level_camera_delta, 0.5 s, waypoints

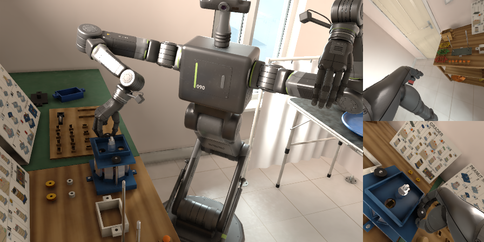R -218 683 1126, 0 100 0, -85 0 -53, 24, tips 15 24 125, 24 64 126, 6 63 126, -10 40 66, -22 39 59. L 388 339 839, 0 100 0, 40 0 91, 96, tips 15 12 123, 21 -106 124, 4 -106 125, -13 -107 122, -28 -104 102. Base. Camera 816, 4 47 88, 100 -8 0

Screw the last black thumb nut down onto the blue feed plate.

R500500501500521500481t504534488i497483494m500487493r500501495l501501496 L500500500500500500500 B500500500
